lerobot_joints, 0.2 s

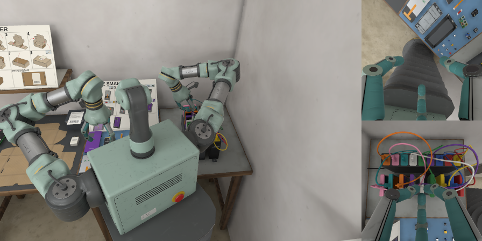R joints 116 60 -121 115 -139 136 56, 378 -435 238, -23 -44 -87, -58 78 -25, 10, tips 0 -13 146, 11 7 147, -11 6 147. L joints 96 16 -63 125 -122 140 18, 318 41 339, 0 0 -100, 74 -67 0, 81, tips 0 48 146, 42 -24 146, -42 -25 147. Torso joints 419. Base. Camera -401 162 1002, 62 -43 -66, -55 -83 2
{"right_j1.pos": 116.2, "right_j2.pos": 60.0, "right_j3.pos": -120.8, "right_j4.pos": 114.9, "right_j5.pos": -139.4, "right_j6.pos": 136.4, "right_j7.pos": 55.8, "right_grip.pos": 7, "right_thumb_x.pos": 0.0, "right_thumb_y.pos": -12.6, "right_thumb_z.pos": 146.3, "right_index_x.pos": 11.2, "right_index_y.pos": 6.6, "right_index_z.pos": 146.7, "right_middle_x.pos": -11.0, "right_middle_y.pos": 6.4, "right_middle_z.pos": 146.7, "left_j1.pos": 96.1, "left_j2.pos": 15.9, "left_j3.pos": -63.1, "left_j4.pos": 125.3, "left_j5.pos": -122.3, "left_j6.pos": 140.3, "left_j7.pos": 18.2, "left_grip.pos": 57, "left_thumb_x.pos": 0.0, "left_thumb_y.pos": 48.5, "left_thumb_z.pos": 146.3, "left_index_x.pos": 41.8, "left_index_y.pos": -24.2, "left_index_z.pos": 146.3, "left_middle_x.pos": -42.2, "left_middle_y.pos": -24.6, "left_middle_z.pos": 146.5, "t1.pos": 419.1, "forward.pos": 0.0, "left.pos": 0.0, "turn_left.pos": 0.0}

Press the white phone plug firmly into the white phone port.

{"right_j1.pos": 115.5, "right_j2.pos": 59.4, "right_j3.pos": -120.3, "right_j4.pos": 114.8, "right_j5.pos": -139.1, "right_j6.pos": 136.2, "right_j7.pos": 56.5, "right_grip.pos": 1, "right_thumb_x.pos": 0.0, "right_thumb_y.pos": -8.6, "right_thumb_z.pos": 146.3, "right_index_x.pos": 7.2, "right_index_y.pos": 3.7, "right_index_z.pos": 146.7, "right_middle_x.pos": -6.0, "right_middle_y.pos": 3.4, "right_middle_z.pos": 146.7, "left_j1.pos": 96.2, "left_j2.pos": 15.9, "left_j3.pos": -63.1, "left_j4.pos": 125.3, "left_j5.pos": -122.3, "left_j6.pos": 140.3, "left_j7.pos": 18.3, "left_grip.pos": 57, "left_thumb_x.pos": 0.0, "left_thumb_y.pos": 48.8, "left_thumb_z.pos": 146.3, "left_index_x.pos": 42.0, "left_index_y.pos": -24.3, "left_index_z.pos": 146.7, "left_middle_x.pos": -42.0, "left_middle_y.pos": -24.5, "left_middle_z.pos": 146.9, "t1.pos": 419.1, "forward.pos": 0.1, "left.pos": 0.2, "turn_left.pos": 0.0}
